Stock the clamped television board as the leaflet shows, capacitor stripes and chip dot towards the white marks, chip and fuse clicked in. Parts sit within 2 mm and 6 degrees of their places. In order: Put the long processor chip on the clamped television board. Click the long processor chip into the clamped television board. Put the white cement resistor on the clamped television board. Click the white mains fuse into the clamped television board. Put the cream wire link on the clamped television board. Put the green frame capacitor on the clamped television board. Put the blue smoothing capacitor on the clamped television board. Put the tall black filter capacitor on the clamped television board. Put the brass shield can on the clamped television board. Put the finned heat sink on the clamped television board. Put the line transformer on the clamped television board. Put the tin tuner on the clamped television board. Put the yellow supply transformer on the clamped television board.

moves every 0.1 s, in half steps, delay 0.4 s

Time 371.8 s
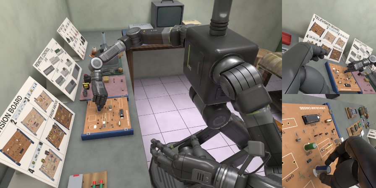C536 R442657437472593477558497418011t515527625i516562626m507543569r490541562l479540556e490591519 L523600331476527593597507523096t515512623i521394624m504394625r487393622l472396602e613635325

R490464549495492507500r500500502l500499501
R481476579494488508500
R474488599493486510500l500499501e526500543
R471498611492484511500e528506540
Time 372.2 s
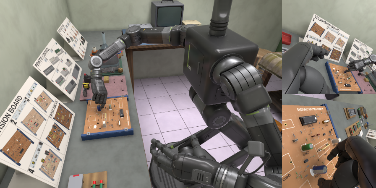C536 R442653438472593477558497418029t515516624i515577626m507543572r490541565l479540558e490588520 L523600331476526593597507523096t515512623i521394624m504394625r487393622l472396602e612635325

R471498611491484513500e525506534
R471500614491484513500e520508527
R470502616491484513500e515510518
R469500610489484512500e505510503
